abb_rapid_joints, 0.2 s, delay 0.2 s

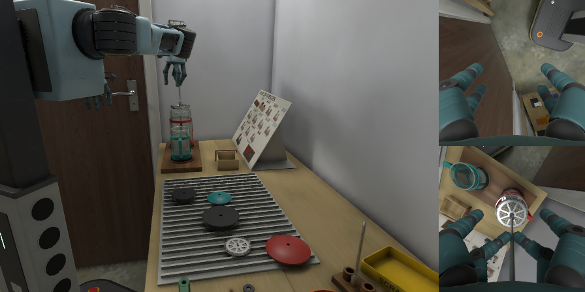R joints 86 6 -68 48 -103 105 156, 578 -58 1081, -8 4 -100, 43 90 0, 78, tips 19 -47 131, 19 47 131, -19 8 128, -19 -8 128. L joints 83 62 -88 126 -95 89 -100, 383 204 999, 0 0 -100, -97 -26 0, 80, tips 19 48 131, 19 -48 131, -19 -48 131, -19 48 131. Torso joints 760. Base. Camera -470 -758 1201, 86 40 -32, 42 -91 -1
T_ROB_R: MoveAbsJ [86.2,5.6,-68.1,48.3,-102.9,105.1,156.4], vmax, fine, tool0;
T_ROB_R: g_MoveTo 78.0;
T_ROB_R: Set_thumb [18.8,-47.3,131.1];
T_ROB_R: Set_index [18.6,46.9,131.3];
T_ROB_R: Set_middle [-18.6,8.1,128.3];
T_ROB_R: Set_ring [-18.6,-8.2,128.2];
T_ROB_L: MoveAbsJ [83.2,61.9,-88.2,126.5,-95.3,88.6,-100.3], vmax, fine, tool0;
T_ROB_L: g_MoveTo 79.9;
T_ROB_L: Set_thumb [19.0,48.0,131.2];
T_ROB_L: Set_index [18.6,-48.0,131.3];
T_ROB_L: Set_middle [-18.6,-48.1,131.5];
T_ROB_L: Set_ring [-18.6,48.2,131.4];
Set_torso [760.2];
Set_base [0.0,0.0,0.0];

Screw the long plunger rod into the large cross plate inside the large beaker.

T_ROB_R: MoveAbsJ [86.1,6.2,-68.0,49.1,-102.8,105.2,156.6], vmax, fine, tool0;
T_ROB_R: g_MoveTo 78.4;
T_ROB_R: Set_thumb [18.8,-46.7,131.1];
T_ROB_R: Set_index [18.6,46.5,131.2];
T_ROB_R: Set_middle [-18.6,-5.4,121.4];
T_ROB_R: Set_ring [-18.6,5.2,121.3];
T_ROB_L: g_MoveTo 80.4;
T_ROB_L: Set_thumb [19.0,48.2,131.2];
T_ROB_L: Set_index [18.6,-48.3,131.2];
T_ROB_L: Set_middle [-18.6,-48.4,131.4];
T_ROB_L: Set_ring [-18.6,48.0,131.3];
Set_base [0.0,0.1,0.0];
